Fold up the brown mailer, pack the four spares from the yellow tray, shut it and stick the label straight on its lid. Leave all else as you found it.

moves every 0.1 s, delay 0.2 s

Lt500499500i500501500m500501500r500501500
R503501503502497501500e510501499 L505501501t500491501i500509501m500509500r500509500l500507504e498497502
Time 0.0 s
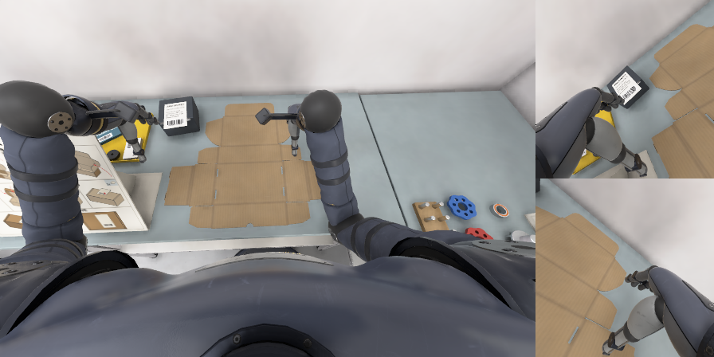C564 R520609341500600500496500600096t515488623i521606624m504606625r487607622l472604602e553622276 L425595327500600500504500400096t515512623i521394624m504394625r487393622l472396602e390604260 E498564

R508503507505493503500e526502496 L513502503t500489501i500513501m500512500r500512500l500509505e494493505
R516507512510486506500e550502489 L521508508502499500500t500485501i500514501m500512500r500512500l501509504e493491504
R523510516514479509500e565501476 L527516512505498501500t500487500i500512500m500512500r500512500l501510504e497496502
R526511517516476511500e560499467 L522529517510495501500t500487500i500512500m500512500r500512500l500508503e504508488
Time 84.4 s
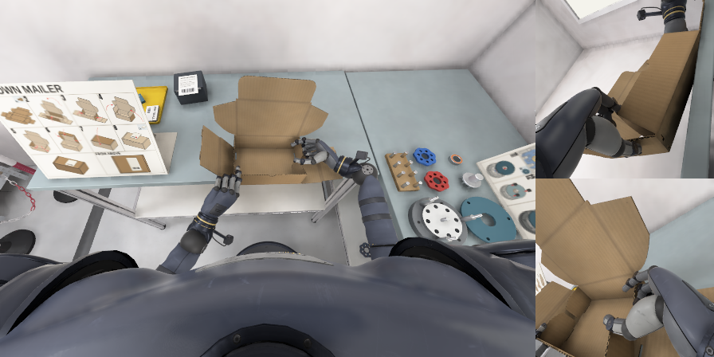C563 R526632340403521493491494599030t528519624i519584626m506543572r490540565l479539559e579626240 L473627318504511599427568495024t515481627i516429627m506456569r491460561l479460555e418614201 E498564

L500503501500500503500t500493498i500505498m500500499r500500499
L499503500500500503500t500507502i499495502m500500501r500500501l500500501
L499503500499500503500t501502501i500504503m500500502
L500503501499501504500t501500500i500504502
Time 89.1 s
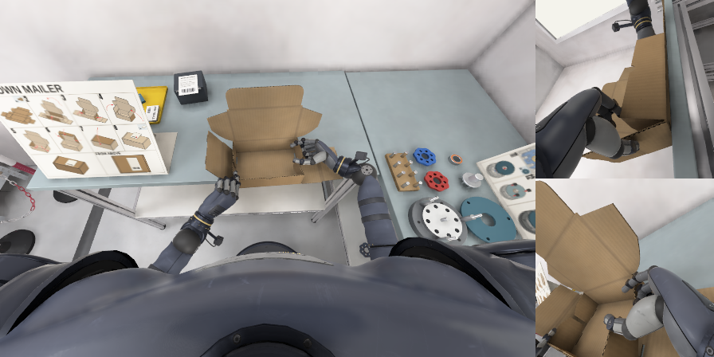C563 R526632340403521492491494599028t528520624i519582626m506543572r490540565l479539559e579626241 L471631317502513599413550496022t515480627i516430628m506456569r491460561l479460555e413612202 E498564

Li500502500
hold
hold
hold
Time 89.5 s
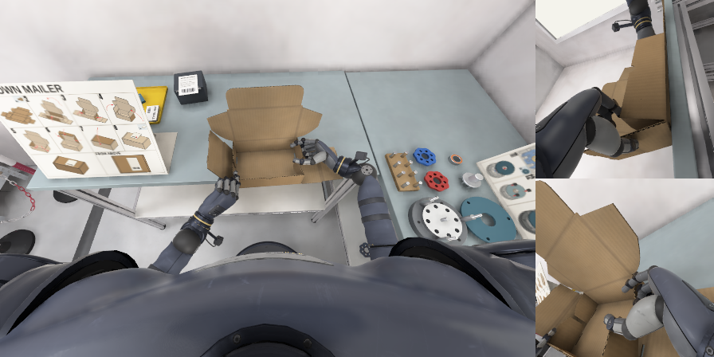C563 R526632340403521492491494599028t528520624i519582626m506543572r490540565l479539559e579626241 L471631317502513599413550496020t515478627i515430628m506456569r491460561l479460555e413612202 E498564

hold
Lt500498500
hold
L501500502499500500500t501484496i502513499
L501500503499499498500t500492498i501510500
L501499503499498496500t501484496i502516498
L501499502499498493500t500497499i501509499
L501498502500500490500t500488497i502514497
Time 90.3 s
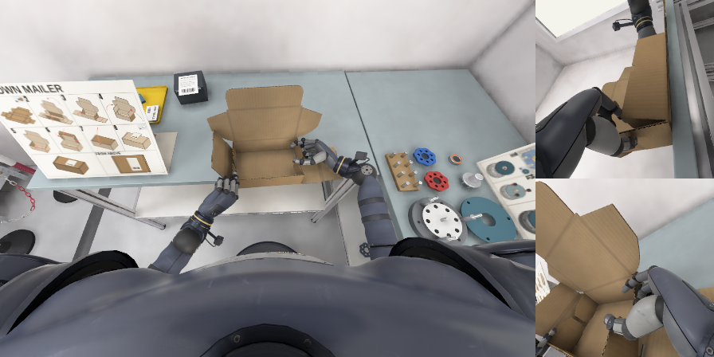C563 R526632340403521492491494599028t528520624i519582626m506543572r490540565l479539559e579626241 L471631318502514599415552494011t516471625i516435628m506456569r491460561l479460555e415613201 E498564

L500497501500500488500t500498499i501507498
L500496501500500488500t500490497i501510497
L501496501501501489500t500501500i500501500
L502496501501501489500t501493498i500500499
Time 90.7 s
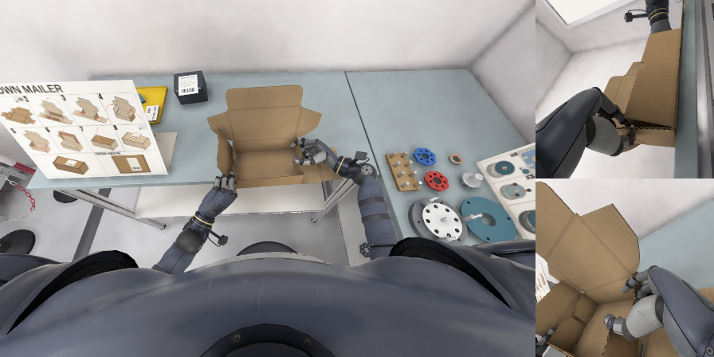C563 R526632340403521492491494599028t528520624i519582626m506543572r490540565l479539559e579626241 L471629318503514599426567493000t515466624i518450625m506456569r491460561l479460555e417614201 E498564

L501496501501500489500t501502501i499493502
L500496502501500489500t503493498i500496500
L500496502500500489500t502502501i499491502
L499496501500500489500t503495499i500497501
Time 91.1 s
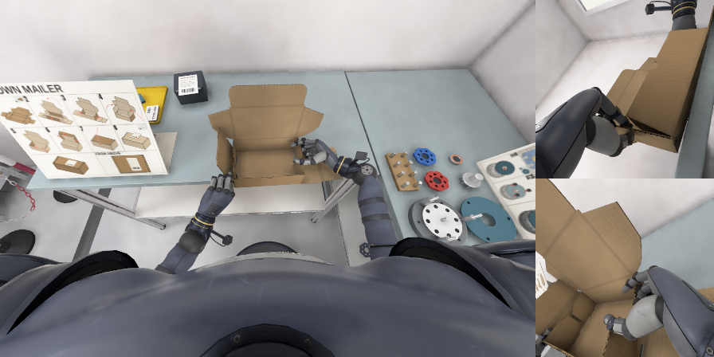C563 R526632340403521493491494599028t528520624i519583626m506543572r490540565l479539559e579626240 L471627318506511599438578495000t514466624i517447626m506456569r491460561l479460555e419615202 E498564

L499496501501500489500t502505502i499493502e501502503
R502512498 L499496502501500489500t502497499i500501500e501502503
L498496502501500490500t502506501i500496501e504502502
L498496501501500490500t502495498i500503499
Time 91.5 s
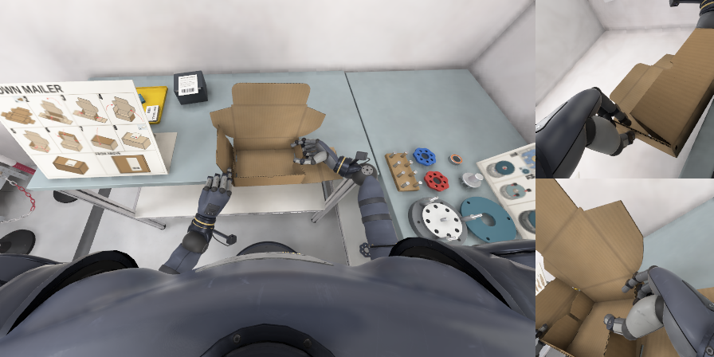C563 R526632340402521493491494599028t528520624i519583626m506543572r490540565l479539559e579626240 L470625318508509599451587496003t515467624i517441628m506456569r491460561l479460555e420616203 E498564

L498497501500501490500t501504500i499498500
L498497501500501491500t501494499i500502500
L498497501501500491500t501503501i499494501
L498497501501500491500t502494499i500498500
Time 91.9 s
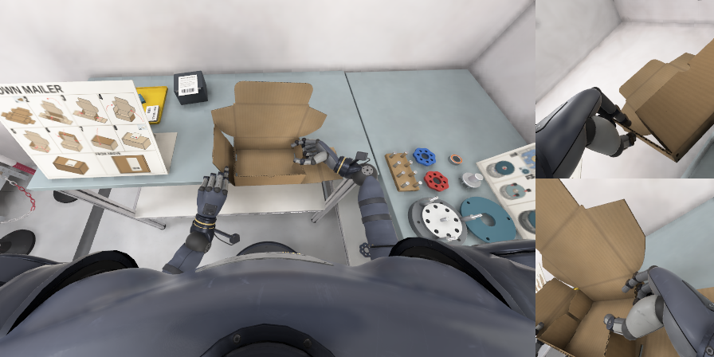C563 R526632340402521493492494599028t528520624i519583626m506543573r490540565l479539559e579626240 L469623318511507599465593497004t515470624i517444627m506456569r491460561l479460555e421616203 E498564

L497497501500500491500t502503501i500494501
L497497501500500490500t501493499i500502500
L495498501501500487500t501502501i500497501
L493498501501501483500t501493498i500505499
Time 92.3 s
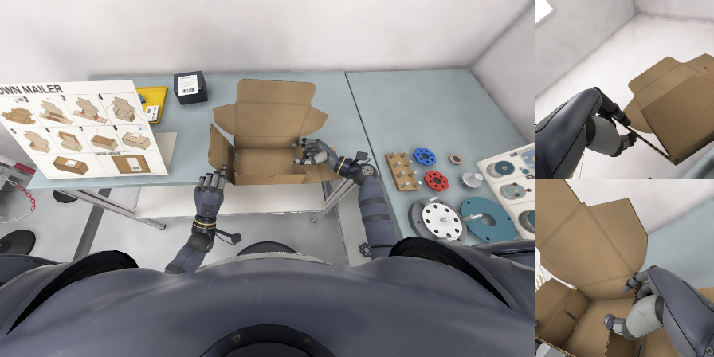C563 R526632340402521493492494599028t528520624i519583626m506543573r490540565l479539559e579626240 L467622317512505599478598498007t516470625i516439628m506456569r491460561l479460555e423617203 E498564

L489499503499501477500t501503500i500499500
L486500504496501472500t501492498i500505499
L486502505494502470500t501501500i500499500
L487503505494503473500t501509502i499491500
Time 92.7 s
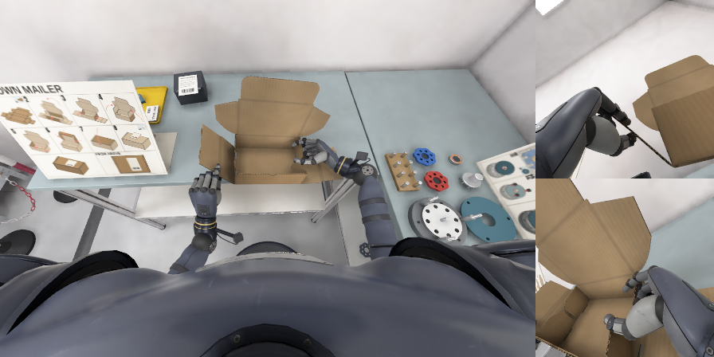C563 R526632340402521493492494599028t528520624i518583626m506543573r490540565l479539559e579626240 L463621318514502599508600497007t515470625i516440628m506456569r491460561l479460555e427618203 E498564

L490503504495502481500t502516504i499478499
L495503503497501489500t503529501i500464496m500500503r500500502l500500502
L498502503498501495500t503531497i500462496m500501504
Lt503529494i500472496m500500504
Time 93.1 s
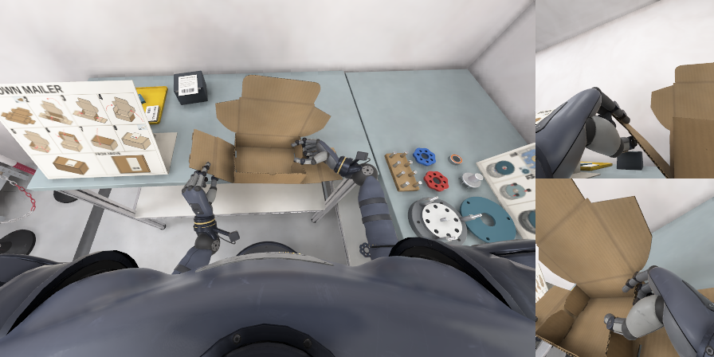C563 R526632340402521493492494599028t528520624i518583626m506543573r490540565l479539559e579626240 L458622319518503598542590489025t515482628i516427627m506456569r491460561l479460555e429618202 E498564

Lt502520494i500488498r500500502l500500502
Lt499508498
Lt497500500m500500501r500500502
Ll500501501
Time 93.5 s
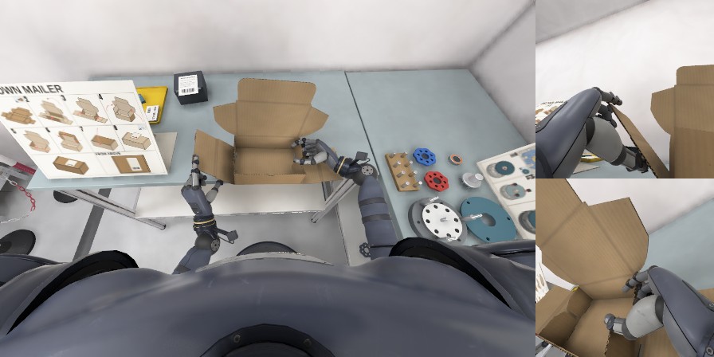C563 R526632340403521493491494599028t528520624i518583626m506543573r490540565l479539559e579626240 L458622319519504598544589488074t518515622i516394623m506457574r491460564l479460558e429618202 E498564

hold
hold
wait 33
L498503501501500497500
L493506501502500493500t500498501i500502501
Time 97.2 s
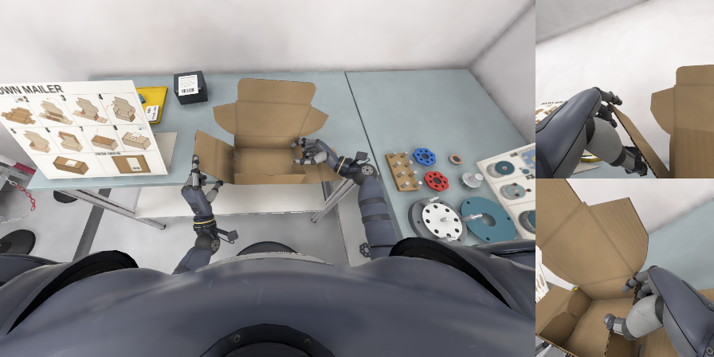C563 R526632340403521493491494599028t528520624i518583626m506543573r490540565l479539559e579626240 L458622319519504598544589488071t515512623i516394623m506457574r491460566l478461559e429618202 E498564

L487514501501499488500t500501500i499500500
L483520500501498484500
L483520500500497480500i500499500
L486517501500497477500e504503505
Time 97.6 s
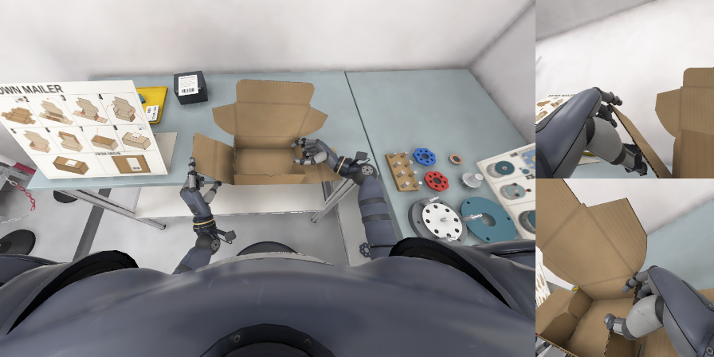C563 R526632340403521493491494599028t528520624i519583626m506544573r490540565l479539559e579626240 L452628319518498598559580491071t515512623i515395624m506457574r491460566l478461559e430619204 E498564

L490514501500498475500e500503506
L493512501499499475500t500498501i500503501e503502503
L497510501499499481500e502502502
L500507501499499488500t500496501i500504501e496501504
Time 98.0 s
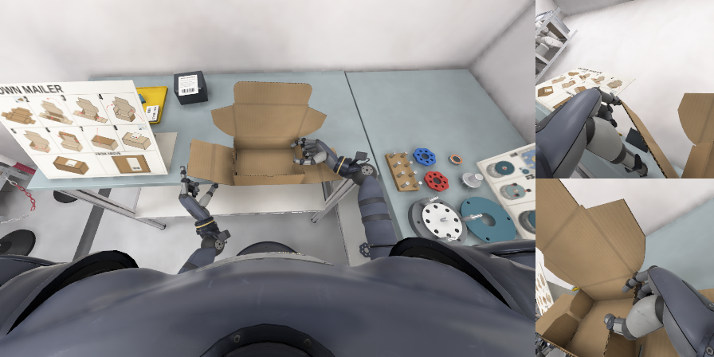C563 R526632340403521493491494599028t528520624i519583626m506544573r490540565l479539559e579626240 L447633319514493599582557493072t515512623i515394624m506457574r491460566l478461559e431620206 E498564

L501504501499500495500t500493502i500505502e495500503
L503501501t500495501e498500501
L503501501499501501500t500492502i500509502m500500499
L503500502t500500499i500503500m500499500
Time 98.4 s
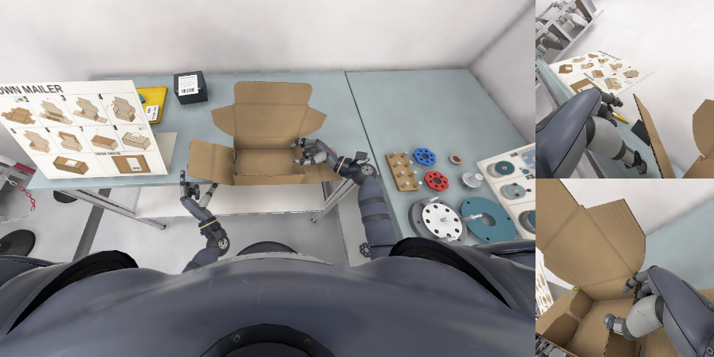C563 R526632340403521493491494599028t528520624i519583626m506544573r490540565l479539559e579626240 L447636318512492599590543492062t516506625i515400626m506457574r491460566l478461559e430621207 E498564

L503501502t499500500i500501500
L504501501500501501500t500489501i500510501m500500498r499500499l501500499
L504501501499501502500t500499499i500501499m500501500r499500501l501500500
L503501501t500499499i500501499
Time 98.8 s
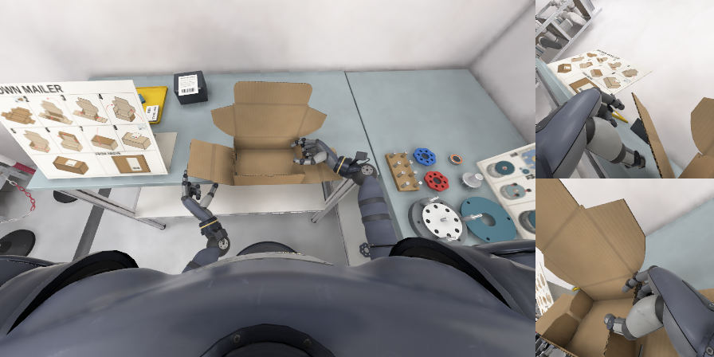C563 R526632340403521493491494599028t528520624i519583626m506544573r490540565l479539559e579626240 L448636319514492599589544491057t515502625i515406626m506456574r490460565l479461559e430621208 E498564

L503501501499501501500t500503498i500497498m500500501r500500501l500500501
L503501502t500497500i500503500
L503500502499501502500t500495500i500504500
L504500502499501504500i500505500
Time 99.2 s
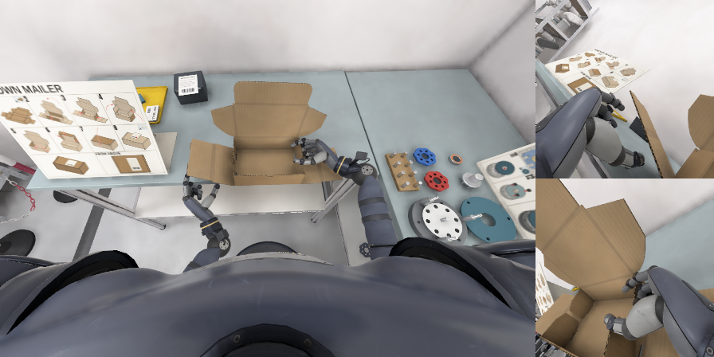C563 R526632340403521493491494599028t528520624i519583626m506544573r490540565l479539559e579626240 L449636319515494599588546490052t515500624i516408625m506457574r490460566l479461560e430621207 E498564

L505497501500502510500t500483500i500517500m500500498r500500498l500500498
L506492502500502517500t500496500i500504500m500500501r500500499l501500500
L508489503500502522500t500501500i500497500m500500501r500500501
L509489503500503525500r500500501l500500501
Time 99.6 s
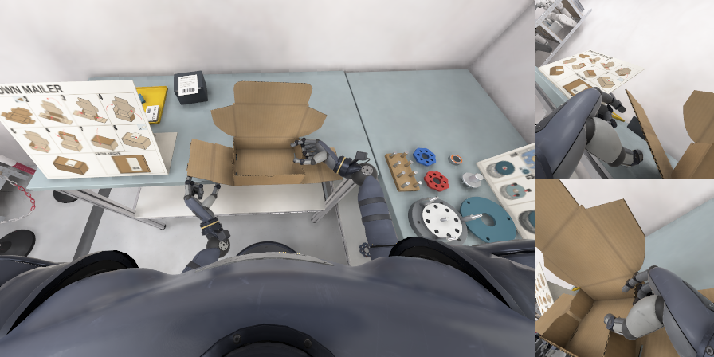C563 R526632340403521493491494599028t528520624i519583626m506544573r490540565l479539559e579626240 L450635319518496598582555487037t515490625i515419626m506456573r490460565l479461559e427620208 E498564

L511489503500504527500
L512489503500504527500t500501500
L513490503501505526500
L514491504502507526500
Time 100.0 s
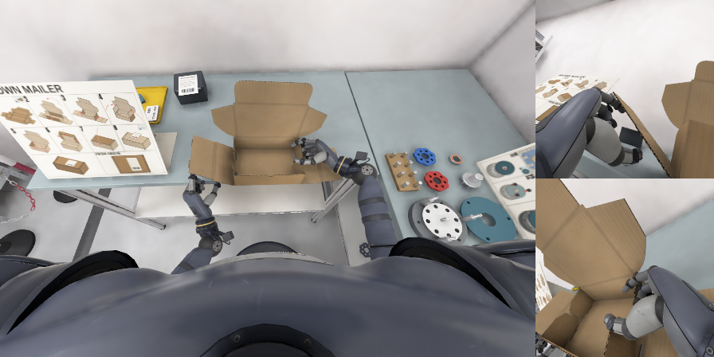C563 R526632340403521493491494599028t528520624i519583626m506544573r490540565l479539559e579626240 L455631320522504597554582484045t515494625i515412626m506456574r490460566l478461560e421618208 E498564

L515492504502509526500
L515494504501509526500t500501500i500499500
L515495504500510525500
L517496505499511524500t500502500i500498500
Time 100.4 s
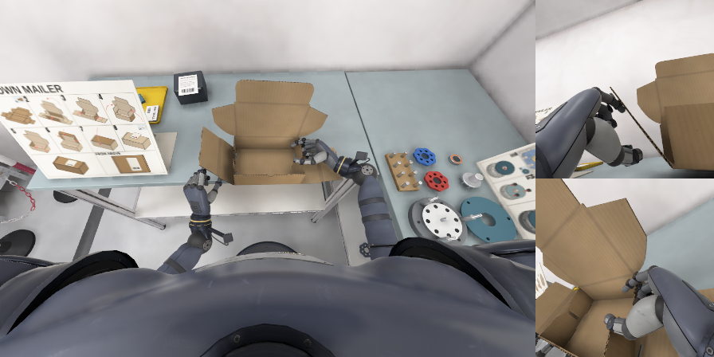C563 R526632340403521493491494599028t528520624i519583626m506544573r490540565l479539559e579626240 L461627321529512595516597483045t515494625i515412626m506456574r490460566l478461560e411615210 E498564

L518497506498514523500i500498500
L518498506497516522500t500502500i500497500
L516500505496515519500
L514501505496513516500
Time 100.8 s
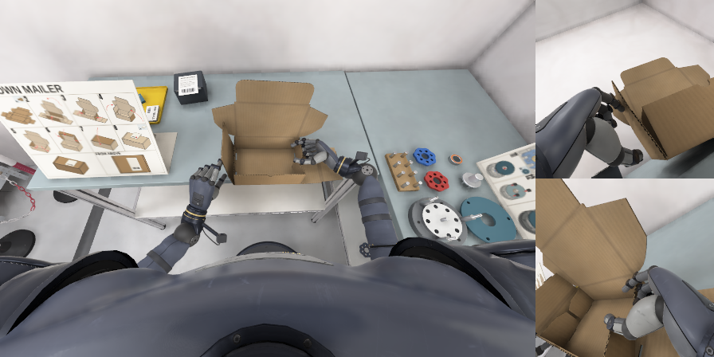C563 R526632340403521493491494599028t528520624i519583626m506544573r490540565l479539559e579626240 L470626323541528587472594482048t515496625i515409625m506456574r490460566l478461560e398610217 E498564

L510501504497509510500
L506501503498504504500
hold
Li503501500
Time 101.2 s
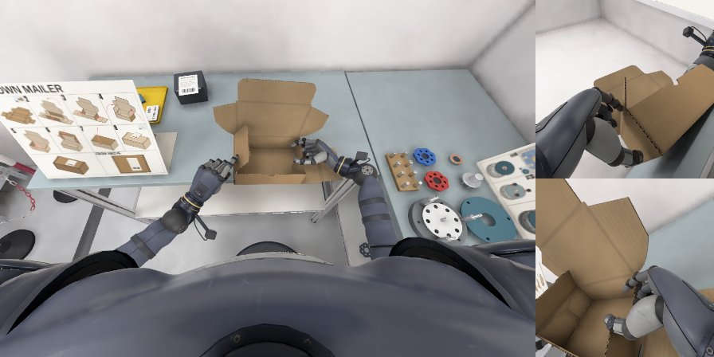C563 R526632340402521493492494599028t528520624i519583626m506544573r490540565l479539559e579626240 L474626323547538580456588484050t515497625i513408625m506456574r490460566l478461560e391606225 E498564

hold
hold
R501512498 Li504501501
R500512498 Li504502501
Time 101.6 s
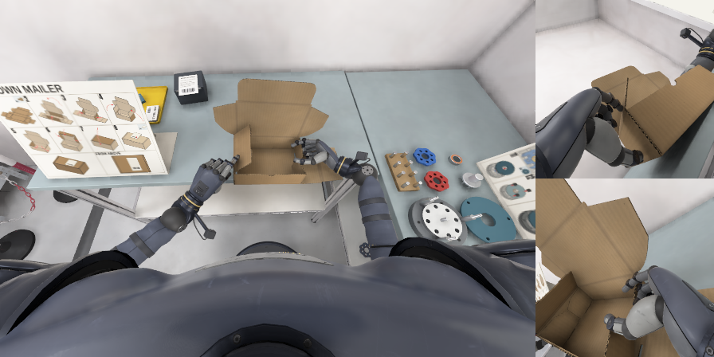C563 R526632340403521493492494599028t528520624i519583626m506543573r490540565l479539559e579626240 L474626323547538580456588484050t515497625i514408625m506456574r490460566l478461560e391606225 E498564

R499512498
R498512498
R498512498
R498512498
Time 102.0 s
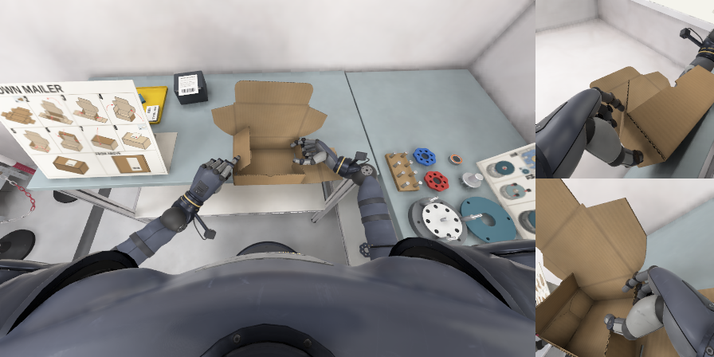C563 R525632340403521493492493599028t527520624i519583626m506543573r490540565l479539559e579626240 L474626323547539579456588483049t515497625i516410626m506456574r490460566l478461560e391606225 E498564

R499512498 Li501500500
R500512498 Li500499500
hold
Li499499500
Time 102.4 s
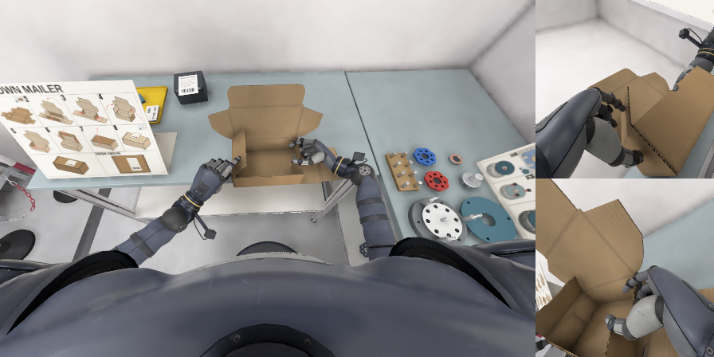C563 R524632340403521493491493599028t526520624i519583626m506543573r490540565l479539559e578626240 L474626323547539579456588483049t515497625i517410626m506456574r490460566l478461560e391606225 E498564

hold
hold
hold
L503501502499502505500t500499500i500502500
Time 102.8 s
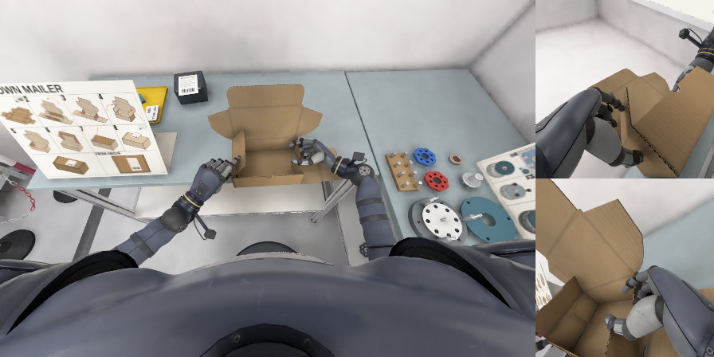C563 R524632340403521493491493599028t526520624i519583626m506543573r490540565l479539559e578626240 L474626323547539579456588483049t515497625i515409626m506456574r490460566l478461560e391606225 E498564

L505502502497504509500t500491500i500510500m500500498r500500498l501500498
L506503503495507513500t501477499i502524499m500500497r500500497l501500497
L507504504493509517500t501471497i502528497m500500497r500500497
L506504505492509519500t501478497m500500497r500500497l501500497
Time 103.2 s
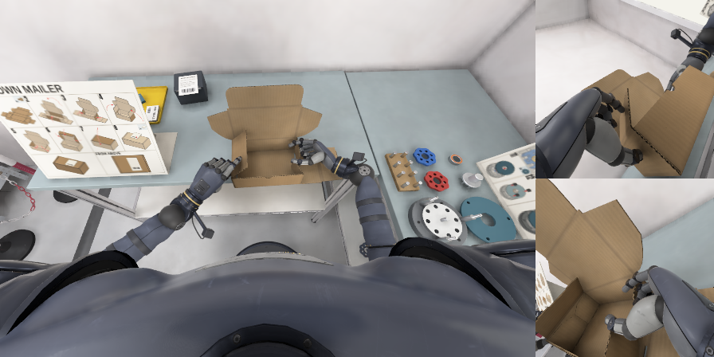C563 R524632340403521493491493599028t526520624i519583626m506544573r490540565l479539559e578626240 L475627324546547575445582483038t515490625i515417626m506456573r490460564l479461558e387603229 E498564

L506504505492509518500t502488498i501509498m500500497
L507504505492508517500t502495499i501499500m500500499r500500499l500500499
L507504505492506517500t502501500i500493501m500500502r500500502l500500502
L507505505492505519500t500505501i499488502m500501504l500500503
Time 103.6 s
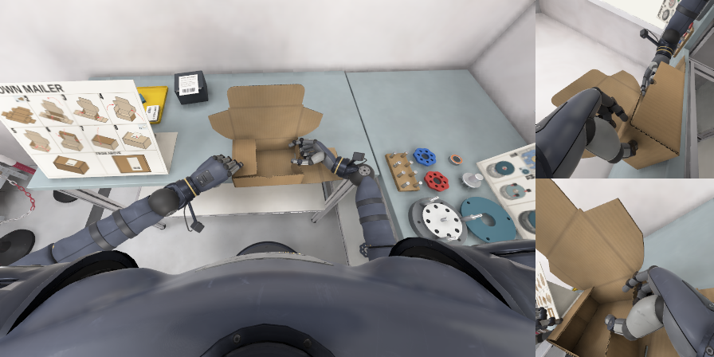C563 R524632340403521493492493599029t526520624i519584626m506544573r490540565l479539559e578626240 L476629324539567563422561483021t515481624i516433624m506456569r490460562l479461555e378593244 E498564

L506507505493504520500t500503501i499492501m500500504e498486536
L504507505493503520500t501502500i500495500r500500502l500500502e503493531
L503506503493503520500t500496500i500501500r500500502
L502506503493502520500t501489499i501509499m500500499r500500501
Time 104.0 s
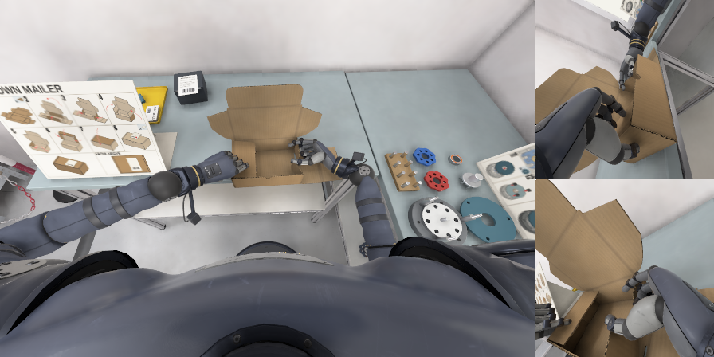C563 R524632340402521493491493599029t526520624i519583626m506543573r490540565l479539559e578626240 L477632325520582553407534483031t515485625i515421625m506457574r490460564l479461558e376587259 E498564

L502506503493502519500m500500498r500499499l500499499
L502506504494502519500m500500497r500499498l500499498
L501506504495502519500t500495499i501507499
L500506503495503520500t500495499i501506500
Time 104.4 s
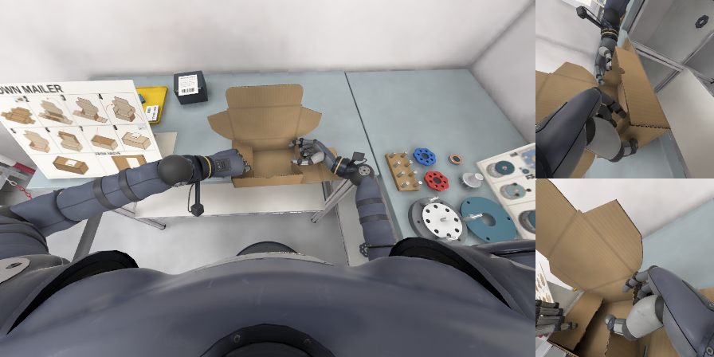C563 R524632340402521493492493599029t526520624i519583626m506544573r490540565l479539559e578626240 L477634326497589545401504485021t515477624i515426625m506457572r490459564l478460558e382588271 E498564

L500506503495503520500t500495499r500500499
L500506503495502519500i501504500
L498505503496501518500t500496500i500504500
L496505502498500515500t500496500i500504500
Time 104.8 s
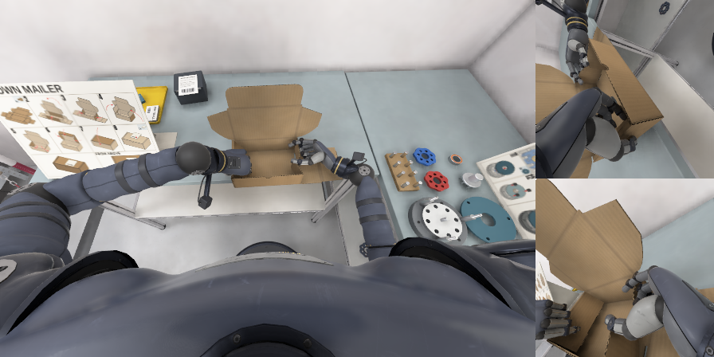C563 R524632340402521493492493599029t526520624i519583626m506544573r490540565l479539559e578626240 L475636326472588540404475489015t516473623i516430625m506457571r490459563l478460557e390589284 E498564

L496504501499499512500i500505500
L495504501499499509500i501505499
L495505502499499505500
hold
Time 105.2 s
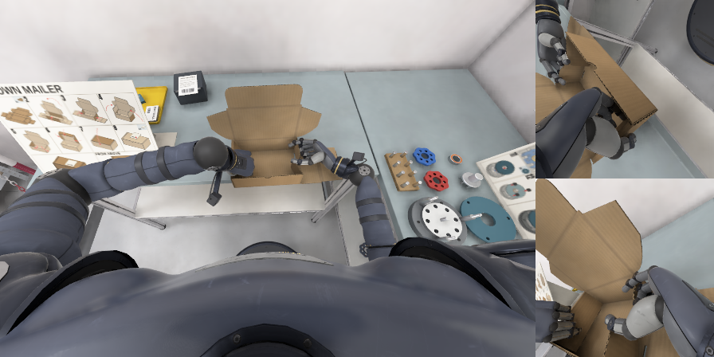C563 R524632340402521493491493599029t526520624i519583626m506544573r490540565l479539559e577626240 L474637326458582538410458490012t516470623i514429625m506457571r490459563l478460557e396590290 E498564

hold
hold
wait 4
L495506502499499504500
L495507502499499507500
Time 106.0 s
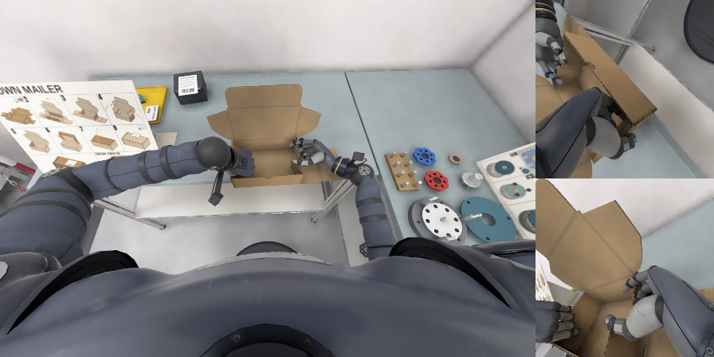C563 R524632340402521493491493599029t526520624i519583626m506544573r490540565l479539559e577626240 L474637326457582538410457490013t516470623i514429625m506457571r490459563l478460557e397590290 E498564

L495509502499499510500
L495510502499499511500
L495510502498499509500
L494510502498499506500
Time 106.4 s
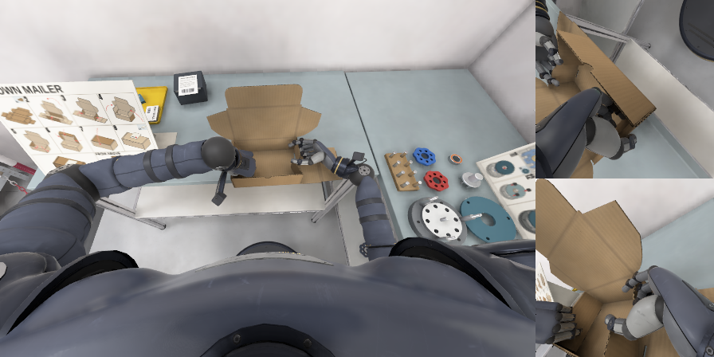C563 R524632340402521493491493599029t526520624i519583626m506544573r490540565l479539559e577626241 L474637327450578538414450490016t516473624i514427625m506457571r490459563l478460557e401590294 E498564

hold
L493509502499499504500
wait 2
L493508502499499502500
L492507502499499499500
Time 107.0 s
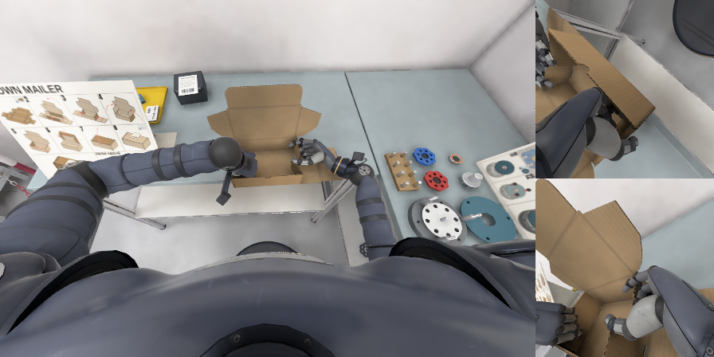C563 R524632340402521493491493599029t526520624i519584626m506544573r490540565l479539559e577626241 L474637327448576538416447490019t516476624i514426625m506457571r490459563l478460557e402591295 E498564

L492506502500499494500
L493505502500499490500
L493503502500499488500
L494501502501499487500i502510499
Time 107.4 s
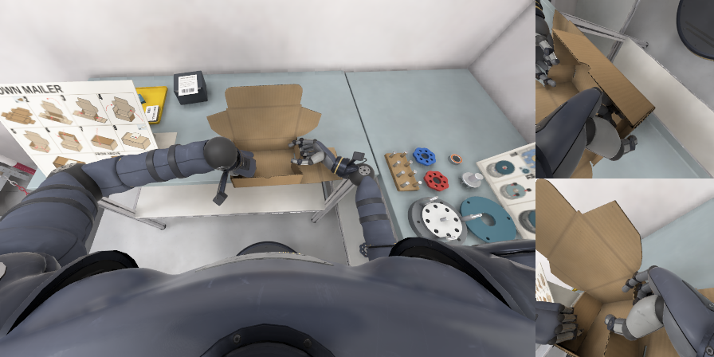C563 R524632340402521493491493599029t526520624i519583626m506544573r490540565l479539559e577626240 L474638326455580538411455490015t515472624i514426625m506457571r490459563l478460557e397590290 E498564

L495499501501500487500i501509499
L495498501501500486500
L495498502501499485500
L495498502501500485500t500498500i501508499
